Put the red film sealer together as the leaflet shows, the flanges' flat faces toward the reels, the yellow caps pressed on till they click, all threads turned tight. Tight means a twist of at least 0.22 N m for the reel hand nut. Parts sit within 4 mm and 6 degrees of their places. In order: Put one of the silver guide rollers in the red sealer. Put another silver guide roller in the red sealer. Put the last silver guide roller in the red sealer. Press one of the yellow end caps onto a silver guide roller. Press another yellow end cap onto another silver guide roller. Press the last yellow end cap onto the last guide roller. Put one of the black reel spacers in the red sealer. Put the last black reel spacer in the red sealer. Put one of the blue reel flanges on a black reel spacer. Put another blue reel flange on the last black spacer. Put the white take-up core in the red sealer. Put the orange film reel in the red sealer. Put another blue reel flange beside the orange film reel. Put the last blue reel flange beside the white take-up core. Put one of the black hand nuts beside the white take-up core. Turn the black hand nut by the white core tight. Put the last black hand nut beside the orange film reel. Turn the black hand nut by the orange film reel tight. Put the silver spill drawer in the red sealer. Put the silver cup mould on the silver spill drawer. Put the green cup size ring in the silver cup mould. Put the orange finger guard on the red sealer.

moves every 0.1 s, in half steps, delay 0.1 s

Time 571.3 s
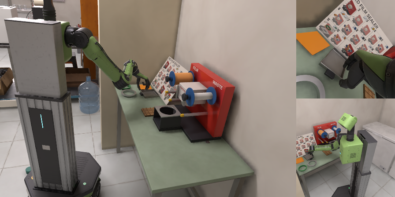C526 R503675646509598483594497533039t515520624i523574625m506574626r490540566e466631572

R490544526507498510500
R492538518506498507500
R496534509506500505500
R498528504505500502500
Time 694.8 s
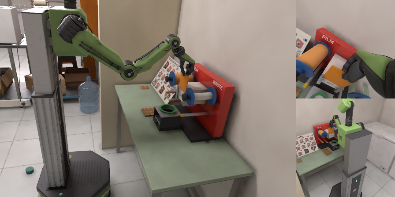C526 R563605552502600504598497521000t514539624i523553625m505554625r490543556e480598530

hold
hold
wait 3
R497510503498496499500
R496522505497494497500
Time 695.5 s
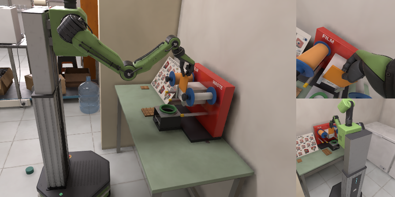C526 R563606552502600504598497521000t514539624i523553625m505554625r490543556e479599530

R498530505
R498534504
R499534502
R499534502
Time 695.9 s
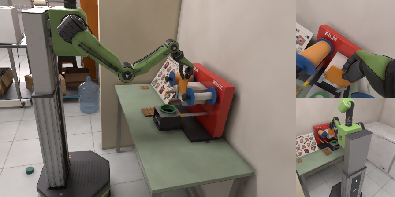C526 R562612553503600503597496524000t514539624i523553625m505554625r490543556e476602530

R499528502
R499524502500500500500
R499520502
R499516502
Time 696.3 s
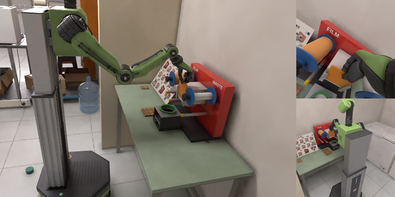C526 R562619553503600503597496524000t514539624i523553625m505554625r490543556e474604530

R499512502
R500510500
R500506500
hold
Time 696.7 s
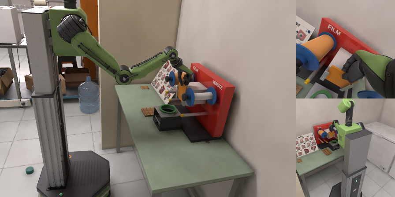C526 R562621554503600503597496524000t514539624i523553625m505554625r490543556e473605530

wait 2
Rt501511496i499494498m500494497
Rt499500500i500499500m500499500
Rt500499500i500501500m500502500
Rt500498500i500503500m500503500
Rt500497500i500504500m500504500
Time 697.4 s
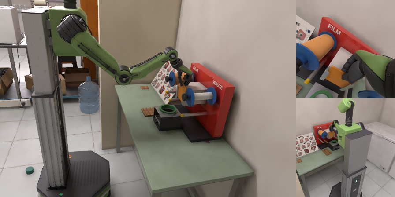C526 R562621554503600503597496524003t514537625i523555625m506556626r490543556e473605530

Rt501494500i500507500m500506500r500499502
Rt501495500r500498506
Rr500497507
Rr500498506
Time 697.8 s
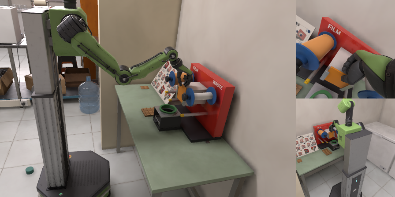C526 R562621554503600503597496524015t515531624i523562625m506562625r490541560e473605530

Rm501501500r500500504
R498490499
R498472499
R501454498r500500501
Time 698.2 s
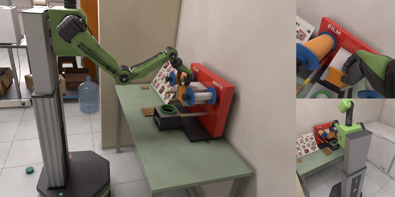C526 R562620553503600503597496524016t515531624i523562625m506563626r490541565e474604530

R503444499
R503440499
R501440498
R501438498
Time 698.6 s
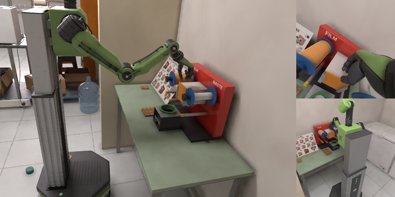C526 R562608553504600503597496524016t515531624i523562625m507563626r490541566e479599530

R498438499
R496440498
R496442498
R495448498
